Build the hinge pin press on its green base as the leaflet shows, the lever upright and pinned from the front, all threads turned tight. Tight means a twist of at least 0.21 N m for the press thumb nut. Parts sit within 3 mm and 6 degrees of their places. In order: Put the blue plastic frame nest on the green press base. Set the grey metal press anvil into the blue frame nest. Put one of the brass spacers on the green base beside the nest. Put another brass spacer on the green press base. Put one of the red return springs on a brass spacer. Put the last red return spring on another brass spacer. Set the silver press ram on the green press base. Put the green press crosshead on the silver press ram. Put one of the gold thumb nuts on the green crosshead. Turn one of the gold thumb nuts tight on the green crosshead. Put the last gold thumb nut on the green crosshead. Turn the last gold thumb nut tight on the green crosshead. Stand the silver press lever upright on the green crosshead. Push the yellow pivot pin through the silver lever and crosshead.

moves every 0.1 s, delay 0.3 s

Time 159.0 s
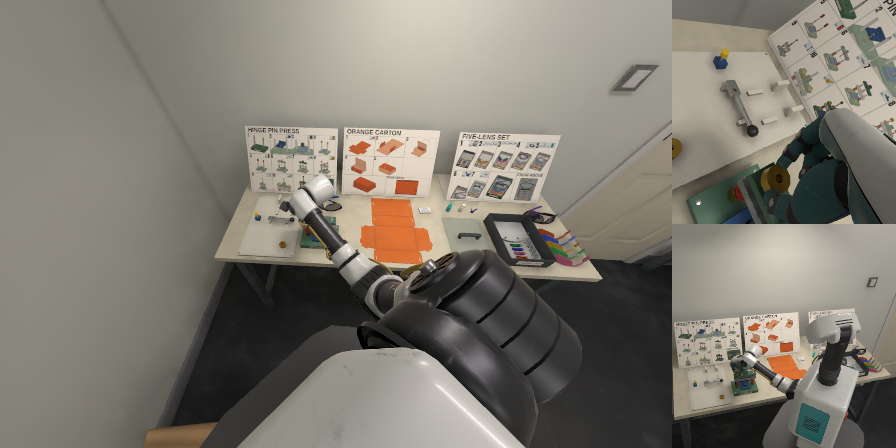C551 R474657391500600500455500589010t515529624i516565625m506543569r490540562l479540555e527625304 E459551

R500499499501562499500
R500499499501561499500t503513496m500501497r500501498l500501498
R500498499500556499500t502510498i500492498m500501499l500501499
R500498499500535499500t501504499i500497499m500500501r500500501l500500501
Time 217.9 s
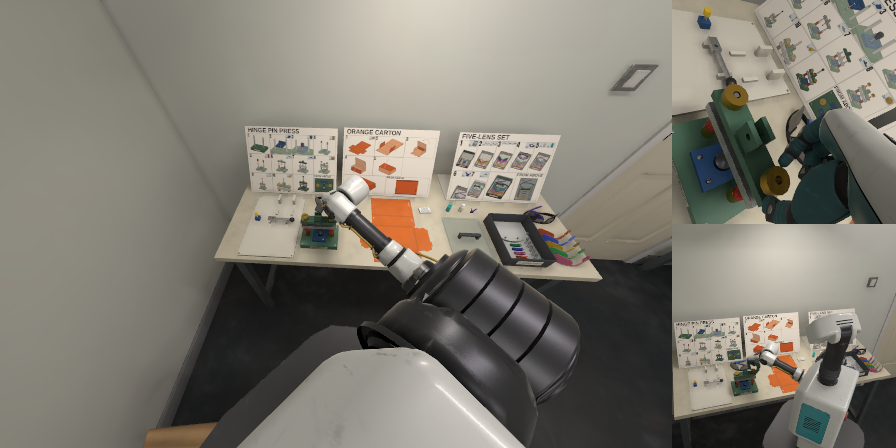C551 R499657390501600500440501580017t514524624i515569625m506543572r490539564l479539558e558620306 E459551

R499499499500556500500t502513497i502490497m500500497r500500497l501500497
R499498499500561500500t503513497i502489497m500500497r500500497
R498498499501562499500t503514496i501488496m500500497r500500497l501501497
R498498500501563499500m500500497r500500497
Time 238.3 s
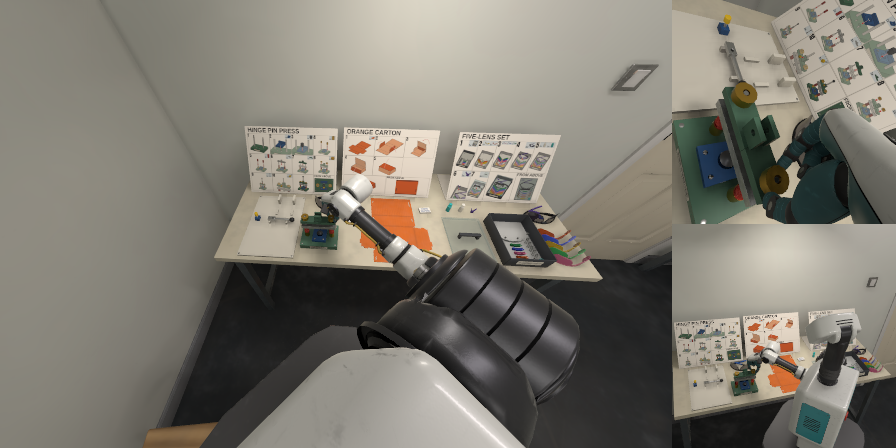C551 R499657390501600500438501578013t515526624i515566625m507543574r490540566l478539560e559620306 E459551

R498498500500562499500t502513497i501488497m500500497r500500497l500500498
R498498499500563499500t503514497m500500497r500500497l500500498
R499498499500563499500m500500497r500500497l500500498
R499498499501556499500t503510498i501492498
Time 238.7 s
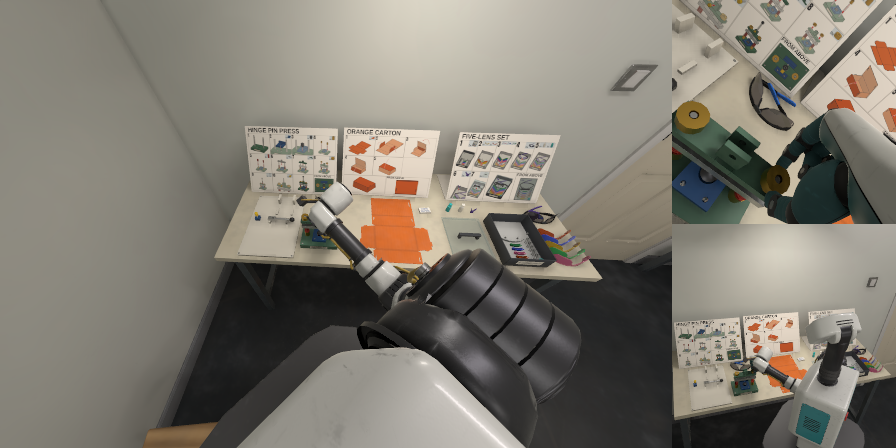C551 R499657390500600499507501600011t514528624i516564625m507543571r490540563l479540557e540627300 E459551

R498498500501534498500t501503499i501498499m500500501r500500501l500500501
R499498500500506499500t500498500i500501500m500500502
R500498500499475500500t501496500i500503500
R500498500500453500500
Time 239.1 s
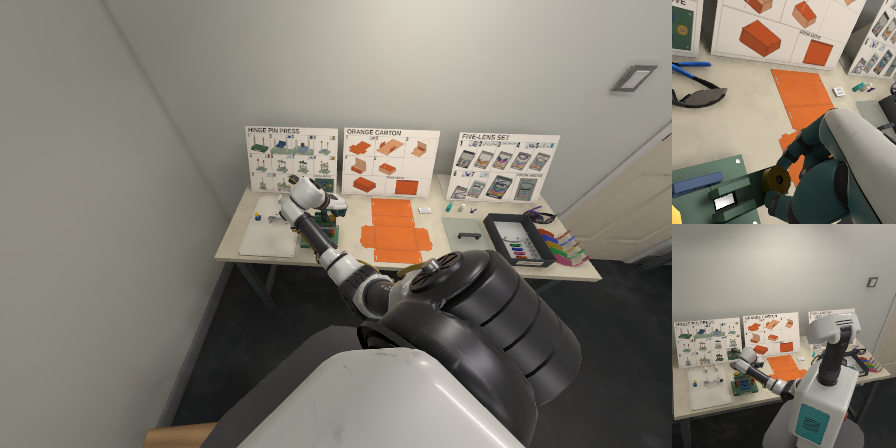C551 R500657390499600500580501560011t513528624i516564625m507543568r490540560l479540554e518623305 E459551

R500498499500442500500
R500498498500439500500i500501500m500500502r500500502l500500501
R500498499500438500500i500501500
R499498499500439501500t501500500l500500501
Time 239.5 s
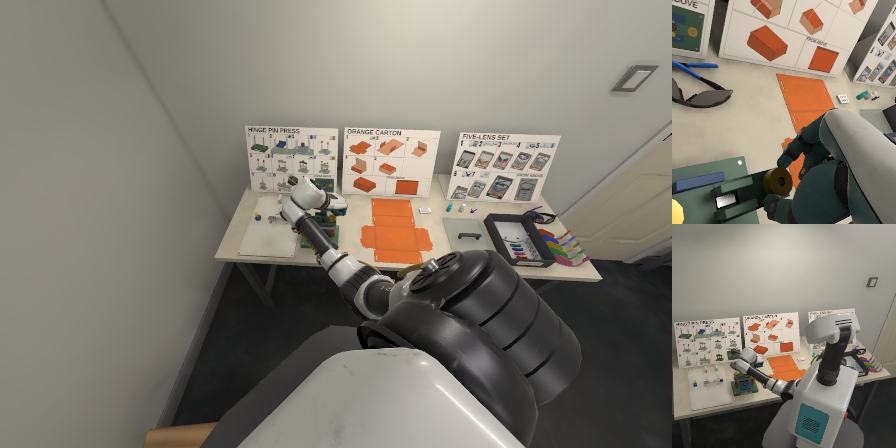C551 R500657390500600499563500577016t513525624i516567625m507543569r490540562l479540556e523625302 E459551

R499498500500442501500i500501500m500500502r500500502l500500502
R499498499500446501500t501503500i499498500m499500503r500500503l501499503
R499497499500465502500t501505500i499496500
R499497499500488502500
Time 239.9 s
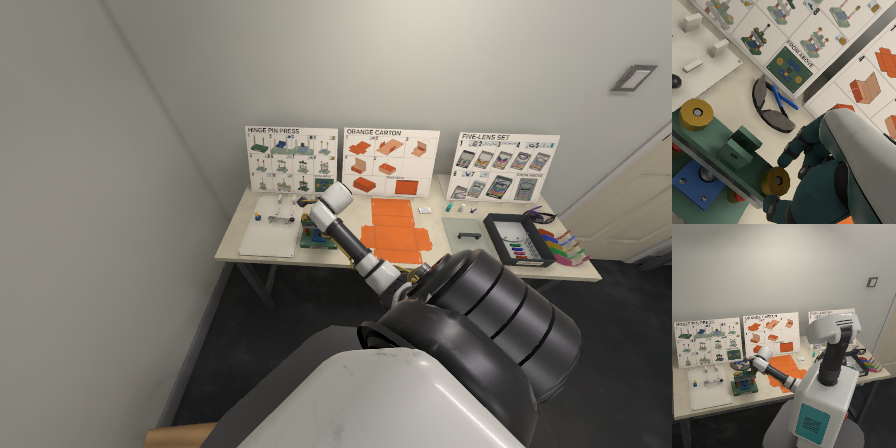C551 R499657390501600499481501598017t514524624i516569625m507543571r490540563l478540557e547626301 E459551

R499498499500516501500i500498499
R499499499500538500500t501507498i501494498m500501498r500500498l500501498
R498499499500552500500t502513497i502490497m500500497r500500497l500500497
R499499499500559500500t503513496i502489497m500500497r500500497l501500497
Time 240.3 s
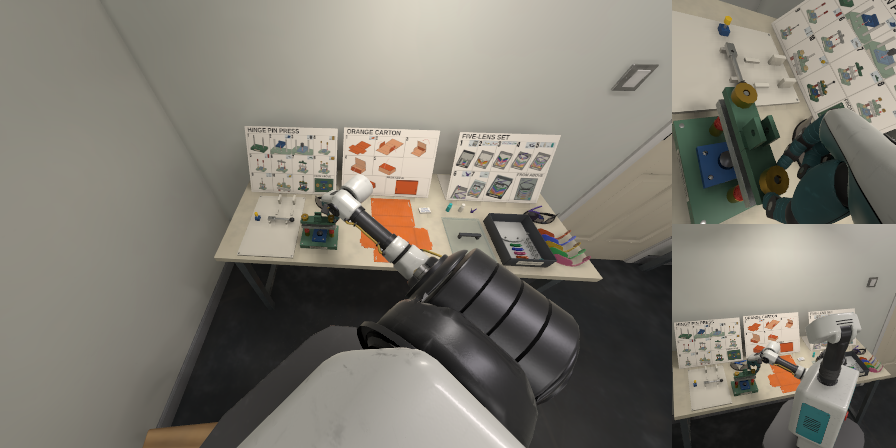C551 R499657390500600500435500576013t515526624i515566625m506543574r490540566l479539560e560619307 E459551

R498499499500562499500t503514497i501488497m500500497r500500497l501500497
R498498499500563499500m500500497r500500497
R498498500500562499500m500500497r500500497l500500498
R498499500500563499500t504513497i502489497l500500498
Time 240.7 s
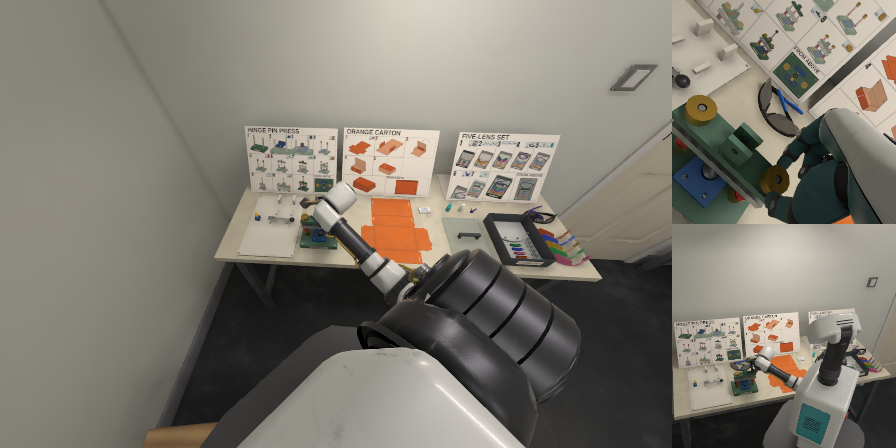C551 R499657390500600499496501600011t514528624i516565624m506543571r490540563l479539557e543627300 E459551

R498498499501546499500t502506499i501495499l500500499
Rt501500500i500501500m500500502r500500501l500500501
R499498500500489499500t501498500i500502500m500500502
R499498500499463500500t501497500i500503500
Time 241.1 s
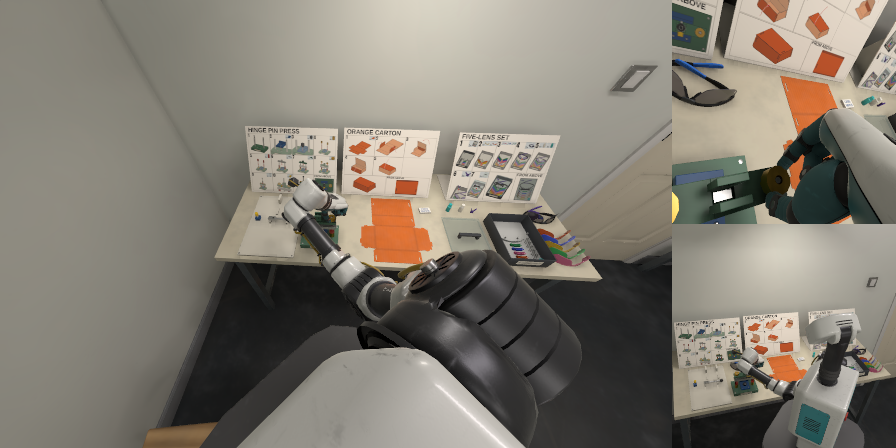C551 R500657390499600499575501566011t513528624i515564625m506544568r491540560l479539554e520624305 E459551

R500498500500447500500r500500501
R501498499500441500500i500501500
R501498499500438500500t501498500m500500502r500500502l500500502
R500498499500438501500
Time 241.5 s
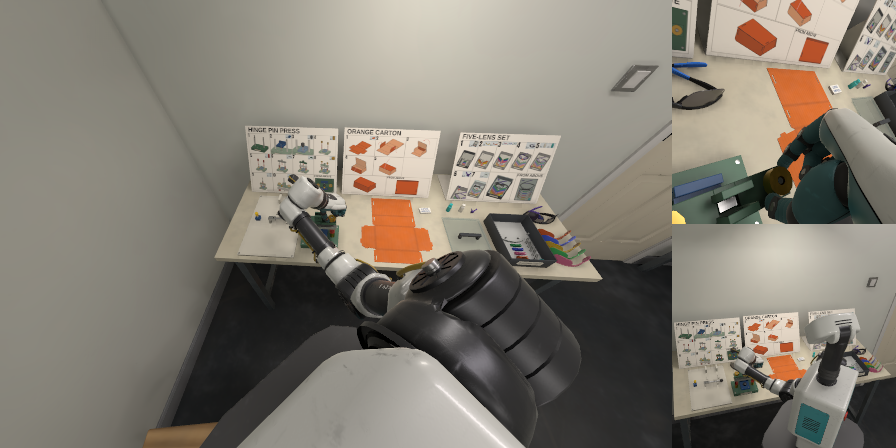C551 R500657390500600499571500571015t513526624i515567625m506544569r491540561l479539555e521624303 E459551

R499498499500440501500t501499500i500501500m500500502
R498498499500444501500t501500500m500500502r500500502l500500502
R498497499500454501500t501505500i499497500m500500503r499500503l500500503
R499497499500476502500
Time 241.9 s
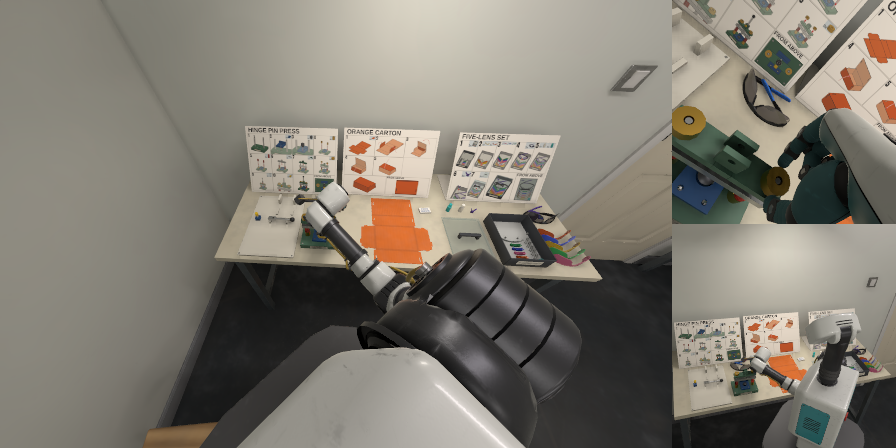C551 R499658391501600499491501600017t513523624i515568625m506543571r491540563l479539557e544627301 E459551

Rt501504500
R499499499i501499500
R499499500500501500500t501507498i501495499m500500498r500501498l501500498
Rt502512497i502490497m500500497r500500497
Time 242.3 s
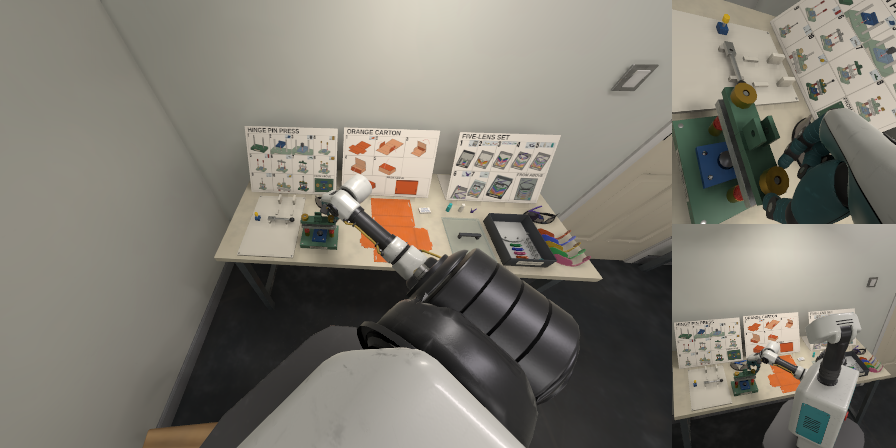C551 R499657390501600500435500576014t515526624i515567625m506543574r490540566l478539559e560619307 E459551

Rt501513496i501489497m500500497l501500497
R499498500500501500500t501514496i501489497m500500497r500500497
R499498500500517500500m500500497r500500497l501500497
R499499499500538500500m500500497r500500497
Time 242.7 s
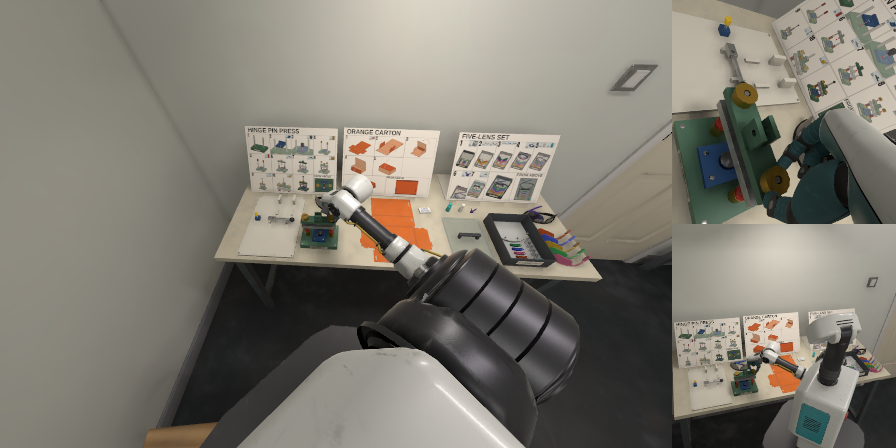C551 R499657390500600500436500576011t515528624i516564624m506543571r490540564l479539558e560619307 E459551

R499499499500552499500m500500497r500500497l500500498
R499499499500559499500m500500497r500501497l500500498
R499499499500562499500
R499499499501562499500t503514497m500500497r500501498l500501498
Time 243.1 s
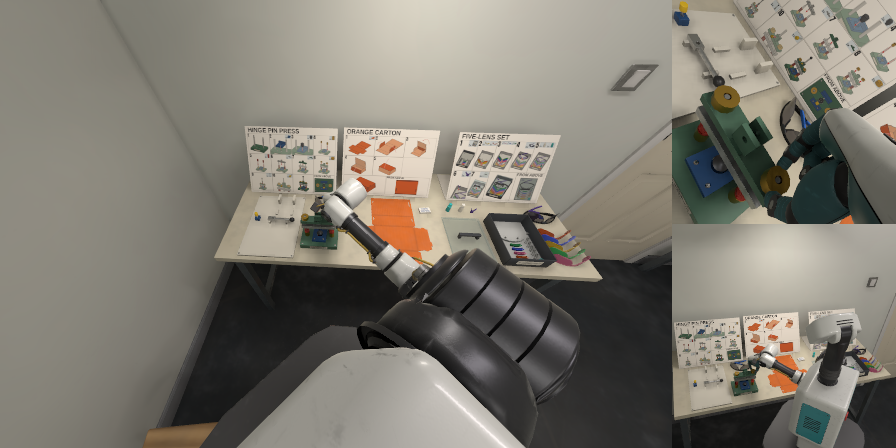C551 R499657390500600499465500594011t514528624i515564625m507543568r490540560l479539555e555623304 E459551

R499499499500562499500
R499499499500562499500m500501499
R499498499500546498500t502506499i501495499
Rt500499500i501500500m500500501r500500501l500499501
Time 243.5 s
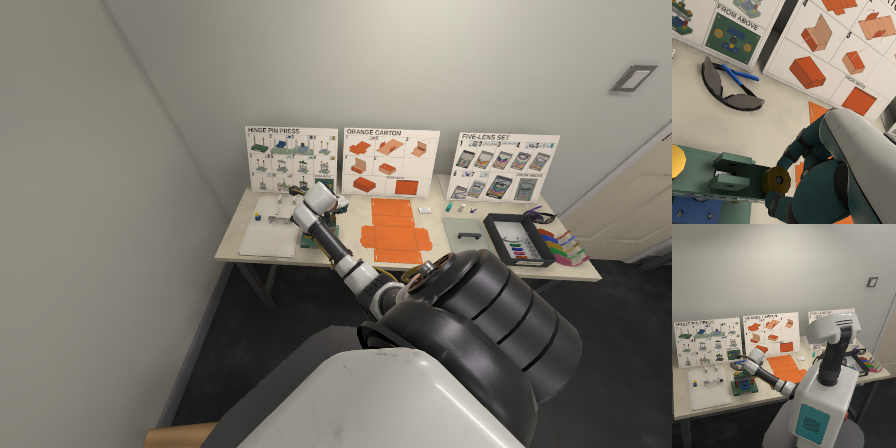C551 R500657390499600500550501587011t513528624i515564625m507543564r490541557l479540552e531627300 E459551

R499498500500490499500t500497500i500502500
R500499499500463500500t501497500i500502500
R501499499500446500500
R501498498500440500500
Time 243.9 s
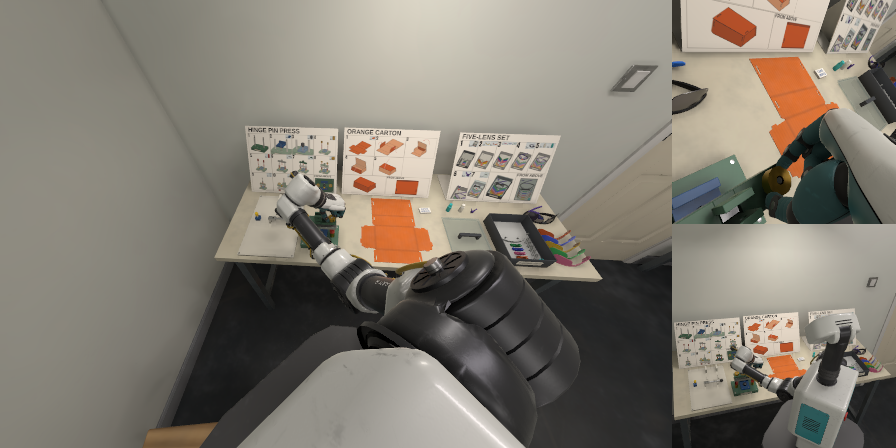C551 R500657390500600500585500553013t512527624i516565625m507544564r490541558l478540552e516622307 E459551

R500497499500438500500t500499500i500501500m500500501r500500501
R499498499500438501500
R499498499500440501500t501499500i500502500m500499504r500500502l500500503
R499498499500443501500m500500506r500499504l501500503
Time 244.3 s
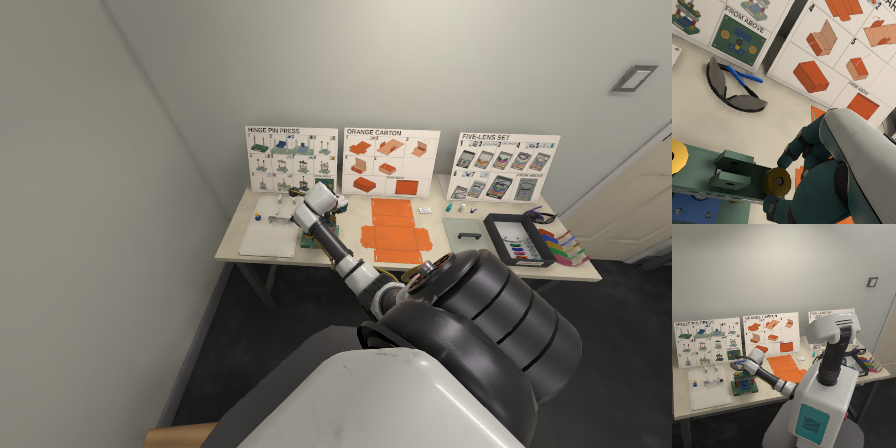C551 R500658390501600499525500597016t514524624i516567625m507544564r490541558l478539553e531627300 E459551

R498497499500454501500t502502500m500500508r500500507l501500506
R499497499500476502500t501507499i500495499m500501505r500500504l501500504
R499498499500501501500t500505500i499497500m500500503r500500503l500500503
R499499499500528500500t500499500
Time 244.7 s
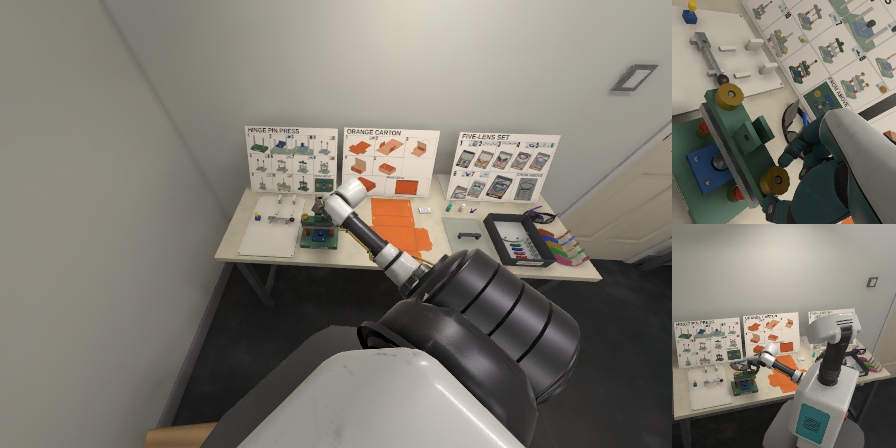C551 R499658390502600500445501584018t514523624i516569625m507543570r490540562l479539556e555623304 E459551

R499499499500546500500t500501500i500502501
R499499499500556500500t501506499i501496499m500500499r500500499l500500499
R499499499500560500500t502512497i502491497m500500497r500500497l501500497
R498499499500562500500t502515497i502488497m500500497
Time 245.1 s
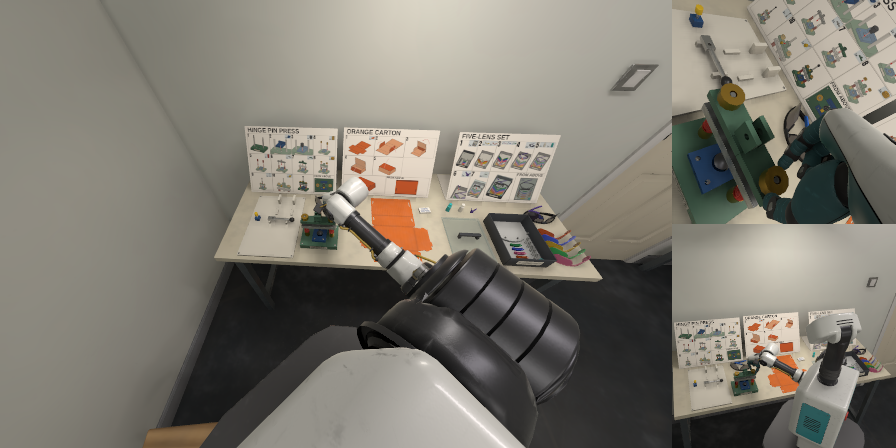C551 R499657390501600500457500590015t514525624i515567625m507543574r490540566l479539560e556622304 E459551

R498499499500562499500t502513497i501491498m500500497r500500497l501500497
R498498499500563498500t503513497i501490498m500500497r500500497
R498498499501557498500t503509498i500493498m500500498r500500498
R499498500501534499500t501502499i500498499m500500501r500500501l500500501
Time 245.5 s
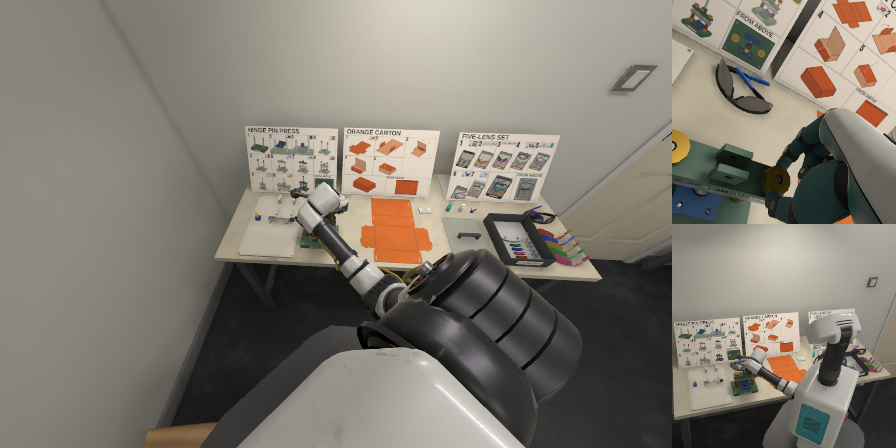C551 R499658390499600499539501592011t513528624i516564624m507543571r490540563l479539557e534627300 E459551

R499498500500505499500t501498500i501501500m500500502
R500498500500475500500t501497500i501502500r500500502
R500498499500454500500
R501498498500443500500
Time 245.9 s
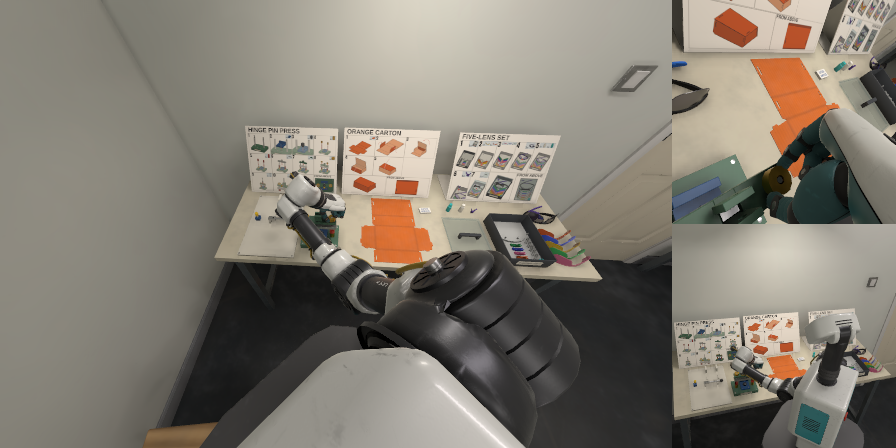C551 R500658390500600500585500552012t512527624i516565625m507543570r491540562l479539556e517622306 E459551

R501498499500439500500i500499500
R500498499500438500500i500499500
R499498499500438501500
R499498499500441501500
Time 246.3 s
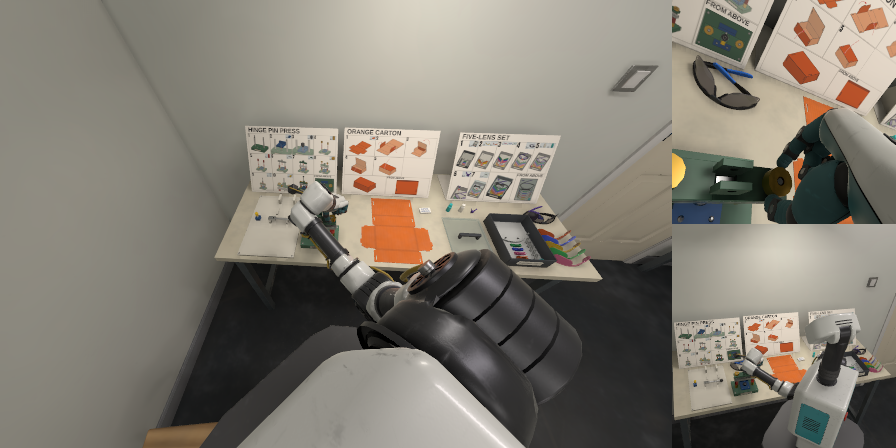C551 R500658390501600499536500593015t513525624i516567625m507543571r491540563l479539557e528627300 E459551

R499498499500446501500t502500501i498500501m499500504r499501503l500500503
R498497499500465501500t502504500i499499500m499500503r499501502
R499497500500489501500t502510498i500493498m500501500r500501499l500501500
R499499499499516501500t501502500i500499500m500501501r500500501l500500501
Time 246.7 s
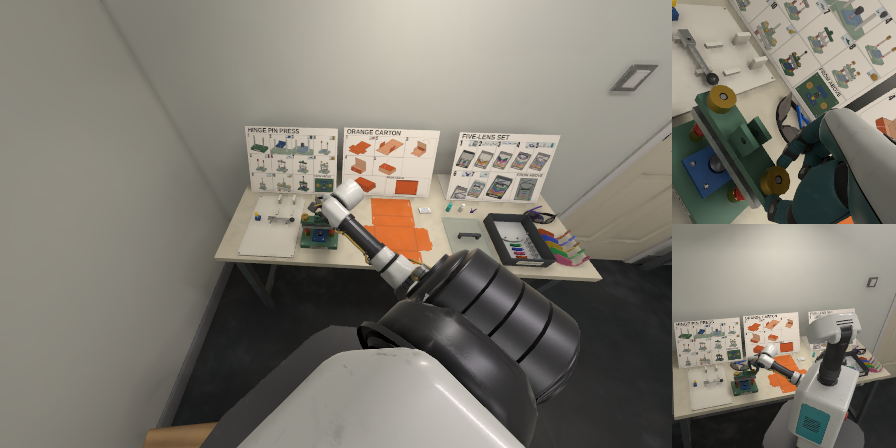C551 R499658390502600500452501588015t513525624i516566625m507543571r491540563l479539557e552624303 E459551

R499499499500538501500t501507499i500495500m500501500r500499500l500500499
R499499499500552500500t502512497i501490497m500500497r500500497l500500498
R499499499500559499500t503514496i502487496r500500497l501500497
R499499499500562499500t503513497m500500497r500500497l501501497
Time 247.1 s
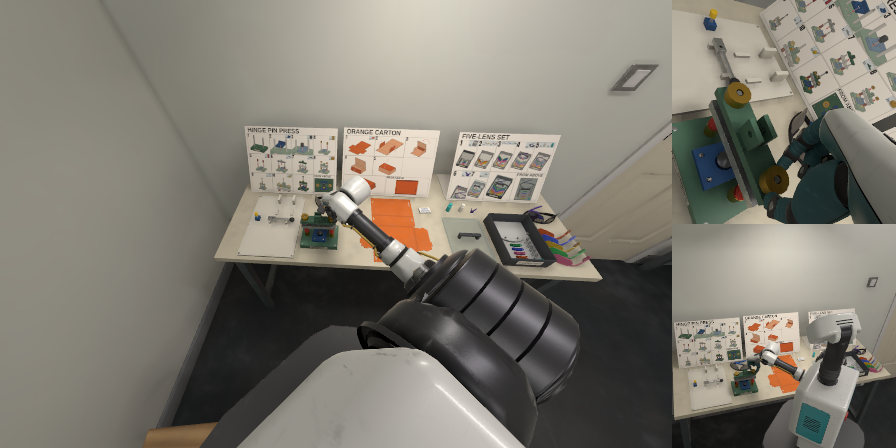C551 R499657390500600499449501586013t514526624i515565625m506544573r490540565l479539559e558621306 E459551

R498498499501563499500t503514497i502487497m500500497r500500497
R498498499501562499500i502487496m500500497l500500498
R498499499500562499500i501488496r500500498l500500498
R498498499500546499500t502506498i501494498m500500499l500500499
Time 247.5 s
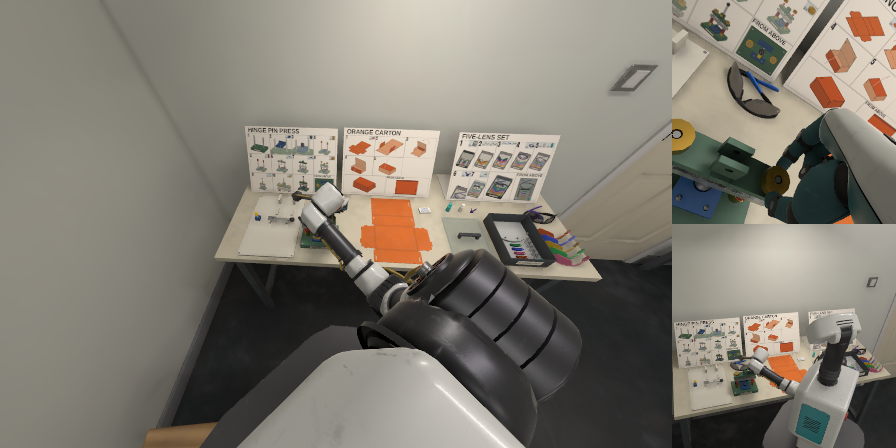C551 R500658390500600499529501596011t514528624i516563625m506544570r490540562l479540556e537627300 E459551

Rt501499500i500501500m500500502r500500501l500500501
R499498499500490499500t502497500i500502500
R500498499500463500500t502496500i500503500
R501498499500447500500
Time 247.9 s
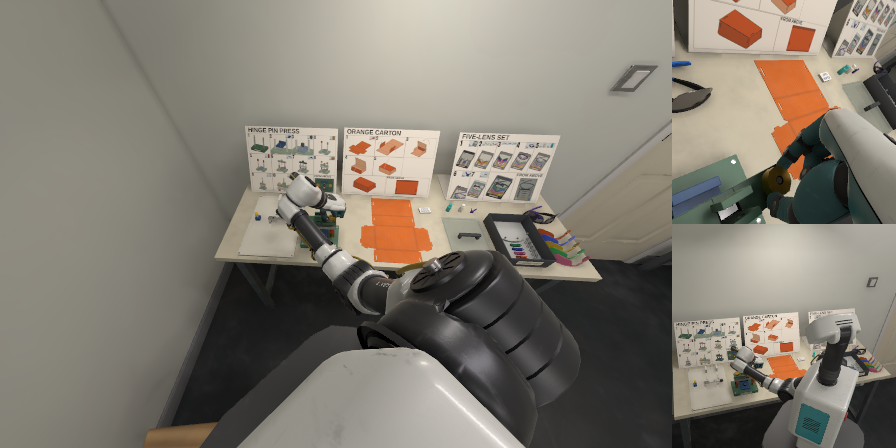C551 R500658390500600500585500552011t511528624i516564625m506544567r490540559l479540554e517622306 E459551

R501498499500440500500t501498500i500502500m500500501r500500501l501500501
R500498500500439500500i500502500m500500502r500500502l500500502
R499498500500438501500t502500500m500499503
R499498499500440501500i499502500m500499503r500500502l500500502
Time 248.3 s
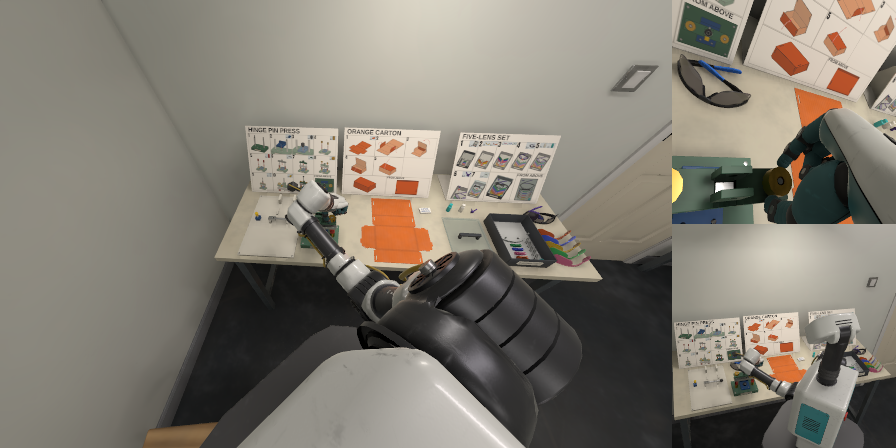C551 R500658390501600499546500589017t513524624i516568625m506544569r490540561l478540555e526626301 E459551

R499498499500443501500m500500502r500500502
R498498499500455501500t500504500i499496500m500501502r500500503l501499503
R499497499500476501500i500496500
R499498499499494501500i500496500
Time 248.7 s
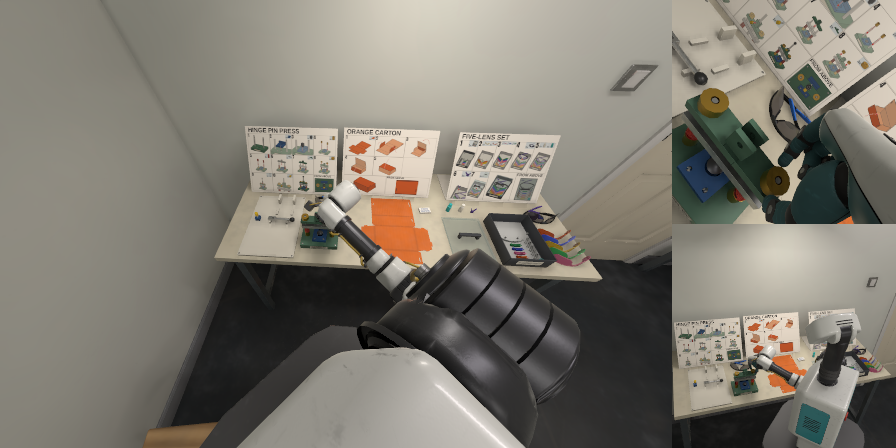C551 R499658390502600500461501592018t515523624i515570625m507543573r490540563l478540557e550625302 E459551

Rt500502500l500500499
Rt501506499i501494499m500500498r500501498l500500498
Rt502511497i502490497m500500497r500500497l500500497
Ri501492497m500500497r500500497
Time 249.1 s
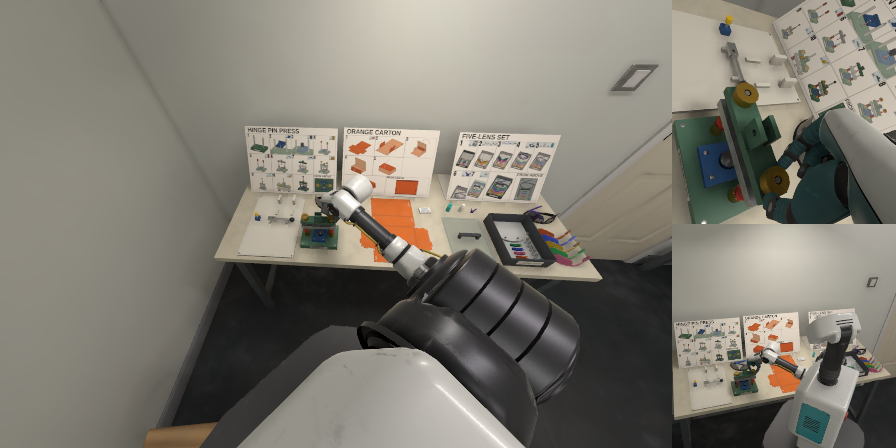C551 R499657390501600500435501576014t515526624i515566625m507544574r490540566l479539560e560619307 E459551

R499498499500501500500t501513497i501490497m500500497r500500497l501501497
R499498499500517500500m500500497r500500497
R500498499501537500500m500500497r500500497l501501498
R500499499501552500500t502513497i501489497m500500497r500500497l500500498
R500499499500559499500t504514497m500500497l500500498
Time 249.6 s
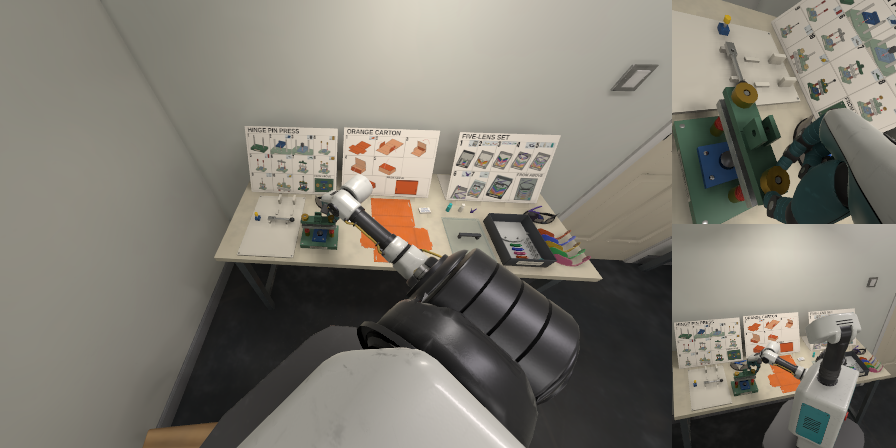C551 R499658390501600499438501578012t514527624i516564624m507544570r490540562l479540556e559619307 E459551

R500499499500562499500i501488497m500500497r499501497l500500498
R499499499500563499500t508513497m500500497l500501498
R497498499500562499500
R496498499500562499500t511510498i501492498r500501499
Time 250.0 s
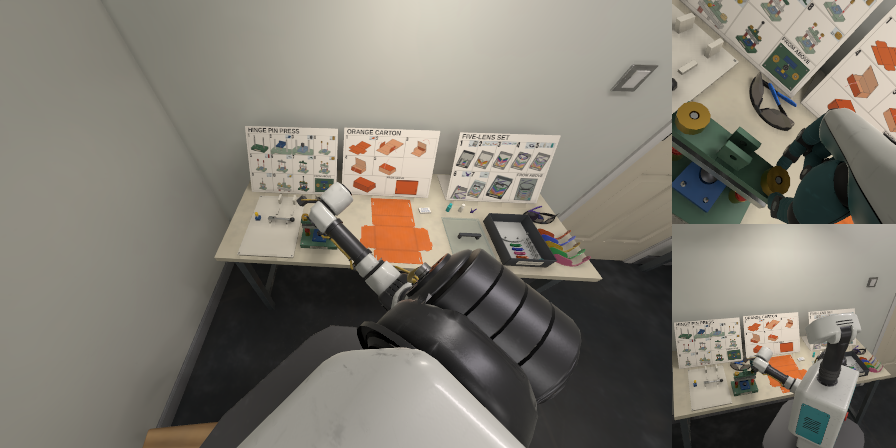C551 R500658390500600499507501600010t510528624i515563625m507544566r491540559l479540553e543627300 E459551

R496498499501546499500t506505500i500496499
Rt499500500i500501500m500500501r500500501l500500501
R498498501500490499500t500497500i500502500r500499501
R499499501499463500500t501495500i500503500
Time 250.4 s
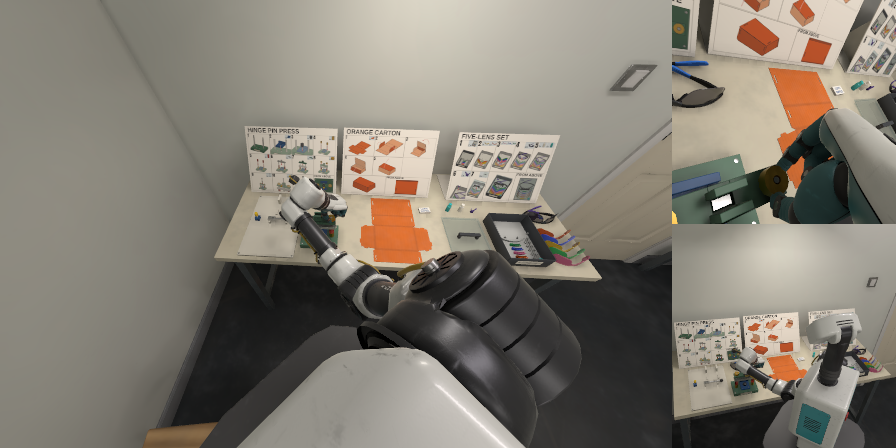C551 R500658390499600500581501559009t509529623i515563625m507544564r490541557l479541551e520624304 E459551

R500499500499446500500
R501498498500440500500
R501498499500438500500t503499501i500502500m500499504r500500502l501499502
R499498499500437501500t505499501m500500506r500498503l501498503
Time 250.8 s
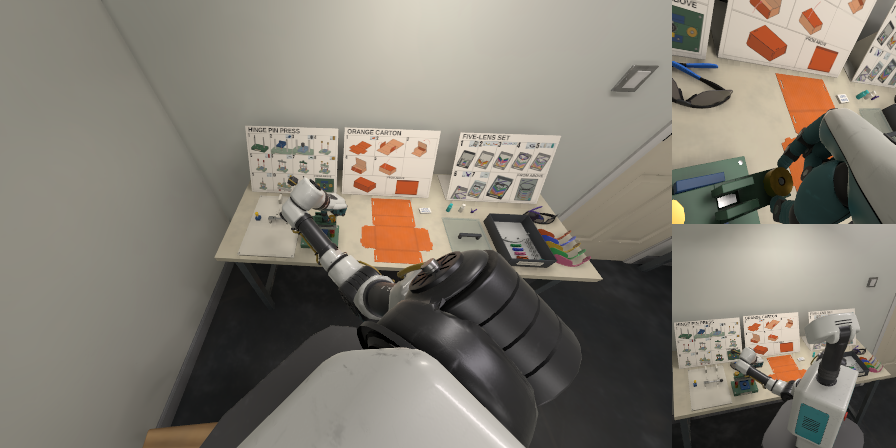C551 R499658390500600499564501577015t508525623i515567625m507544564r490540558l478541552e521624303 E459551

R498498499500440501500t505499501i500502500m499500506r500500505l500499502
R499498499500443501500t504500500m499500505r500500504l500500502
R499498499500453501500l500500502
R499497499500474502500m500500502r500500502
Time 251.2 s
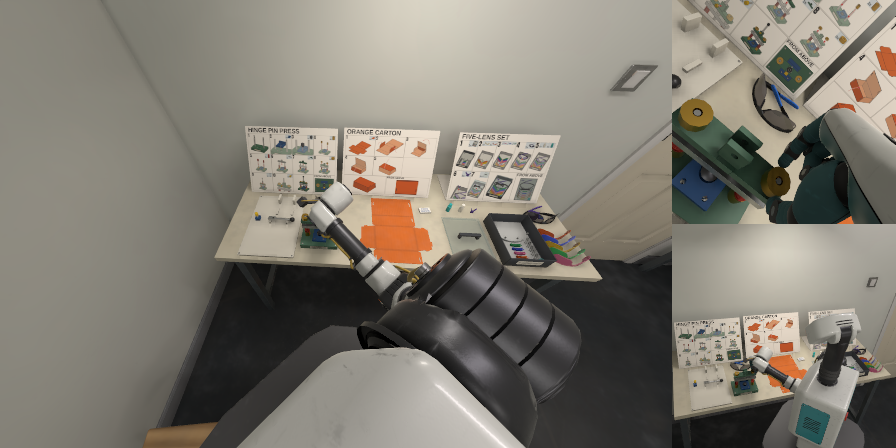C551 R499658390501600499481501598018t511524624i515569625m507544569r490539560l479539555e543627300 E459551

R499498499500491501500m500500502r500500502l500500502
hold
Rr500501502l500500502
hold
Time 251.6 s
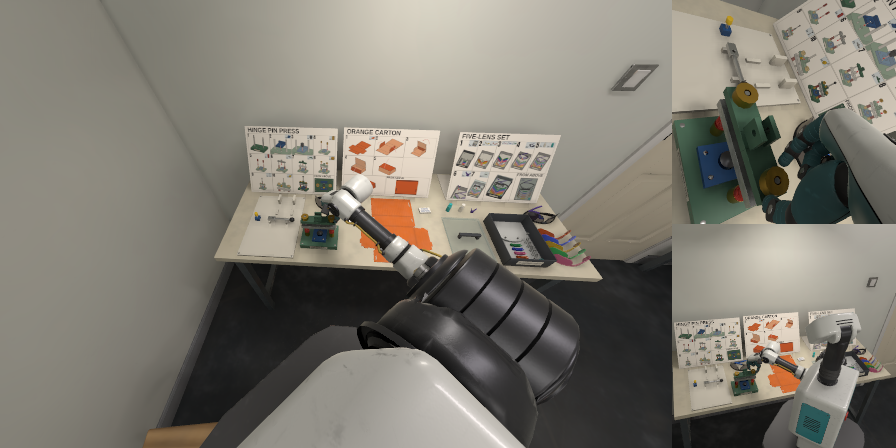C551 R499658390500600500434500575018t514523624i515570625m506543573r490540564l478539557e559619307 E459551

R500499499500507501500
R500499498499515501500
R500499497499519501500
R499499498500520500500
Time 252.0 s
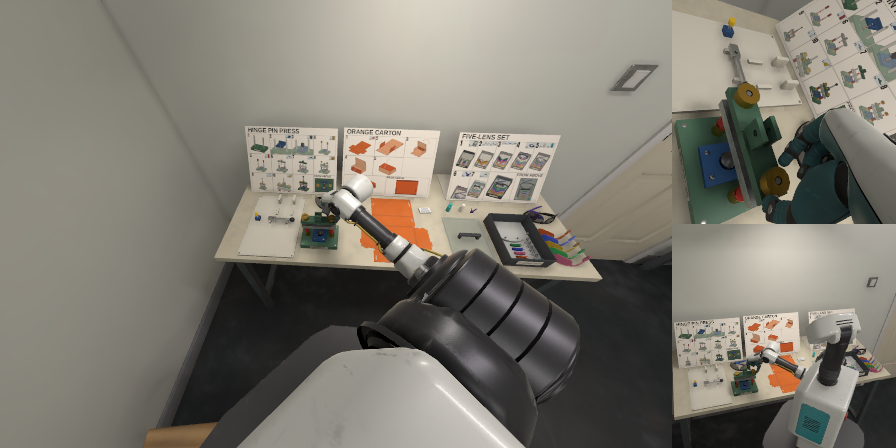C551 R499657390500600500434500575018t514524624i515570625m506543574r490541566l478539559e560619307 E459551

R499499499500520499500
R499498499500520499500
R500498499500514500500
R500499500501506500500
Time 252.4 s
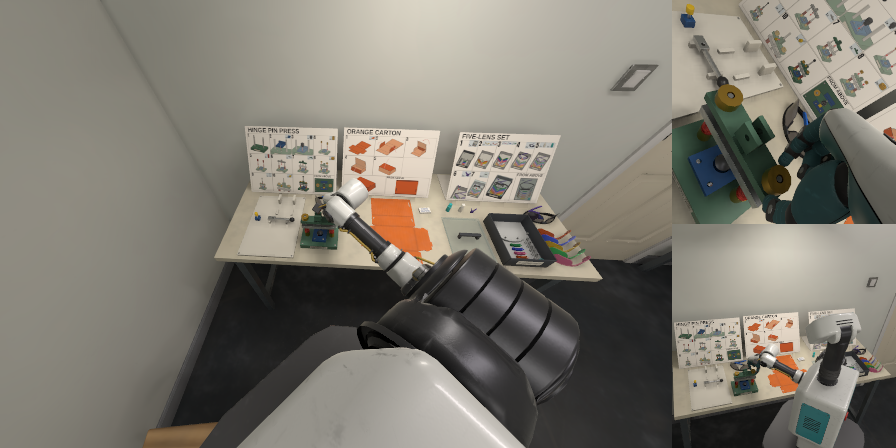C551 R499658390499600499457500590018t514524624i515570625m506543574r490541566l478539559e556622304 E459551

R500499500
hold
hold
Rt501504500i500496500
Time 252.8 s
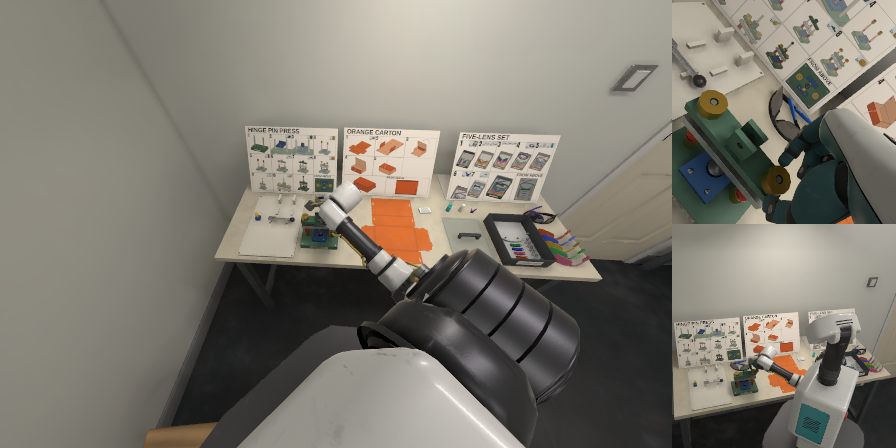C551 R499658390499600500473500596018t514524624i515570625m506543574r490541566l478539559e551625301 E459551

hold
Rt501504500i500495500
Rt500499500i500495500
Ri500495500
Rt500504499i500496499
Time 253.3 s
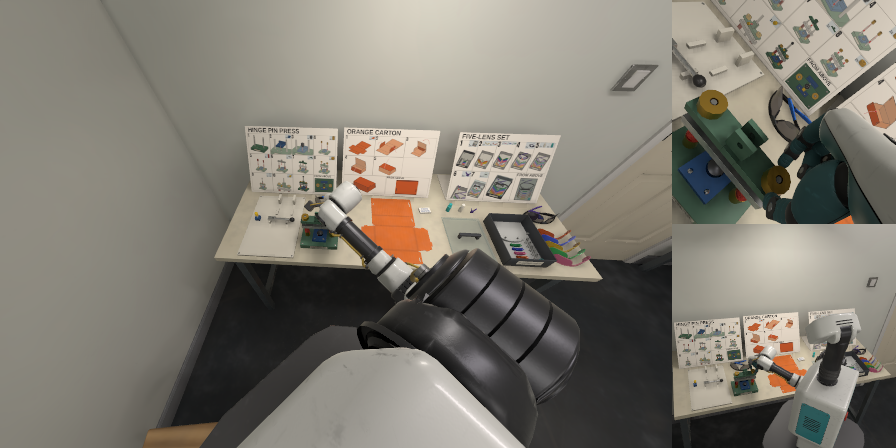C551 R499658390499600500472500596014t515526624i515568625m506543574r490541566l478539559e551625301 E459551

Rt502521494i503481493m500500498r500500498l501500499
Rt504535487i506468485m500500497r500500497l501500497
R499498498500502500500t505539482i507463480m500500497
R499498498500507500500m500500497r500500497l501500498
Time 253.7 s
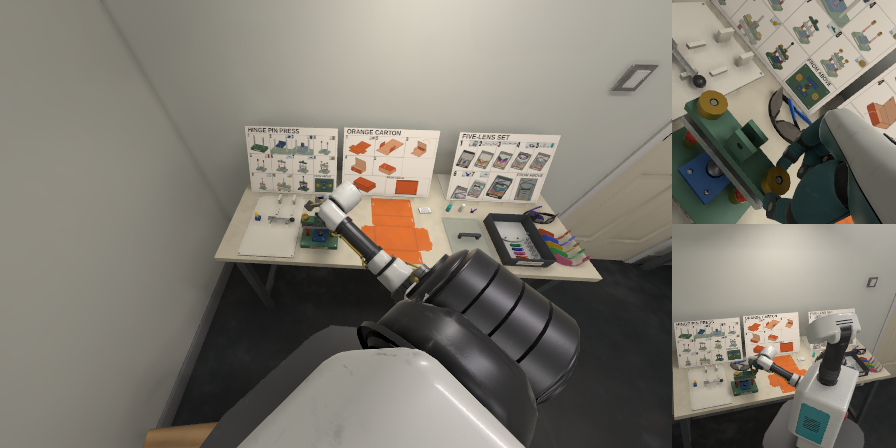C551 R499658390499600500472500596012t515527624i515564625m506543574r490541566l478539559e551625301 E459551

R500498499500511500500t506539482i508462480m500500497r500500497l500500498
R500498499500512500500i507462479m500500497r500500497l500500498
R500498499500512499500m500500497r500500497l500500498
R500498499500512499500
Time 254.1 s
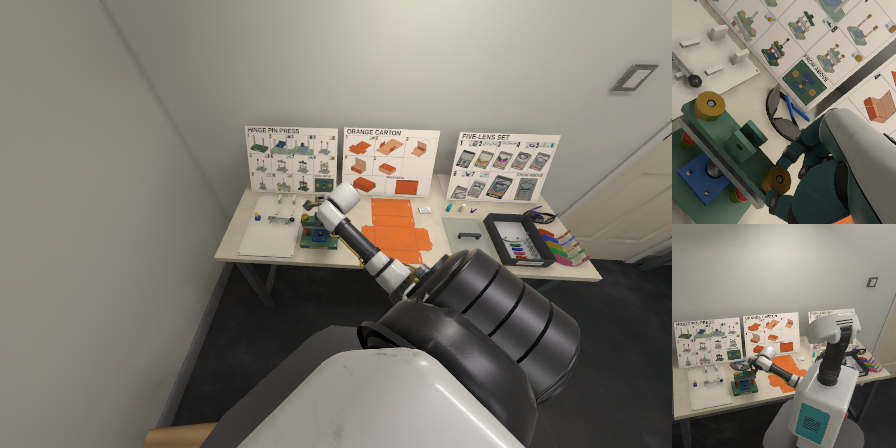C551 R499658390499600500478500598009t513529624i516563625m506543570r490540562l479539556e549625301 E459551

R501498499500513500500t511539482m500500497r500501497l500501498
R501498499500513500500
R501498499500512499500t513539481i506463480m500500497l500501498
R501498499500512499500m500501498r499501498
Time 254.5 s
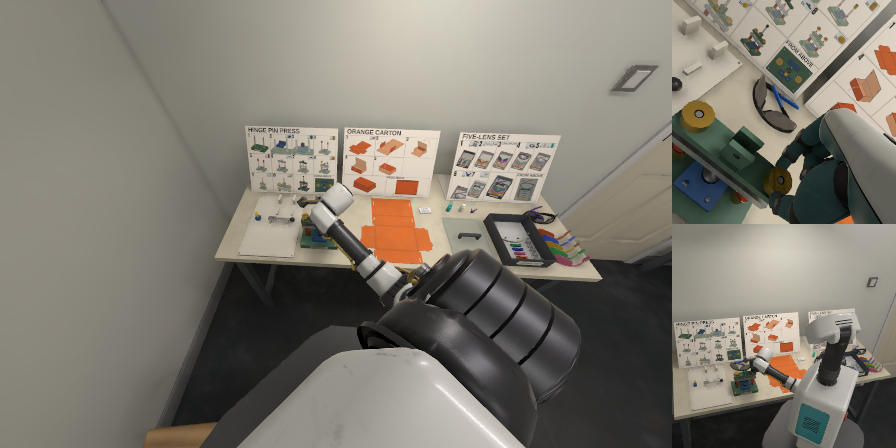C551 R499658390499600500495500600009t509529624i516563625m506543567r490540559l479540554e545627299 E459551

R501498498500512500500
R502498498500509500500t517539481m500501499r499501499l500501499
R502498498500506499500
R502498498500505499500
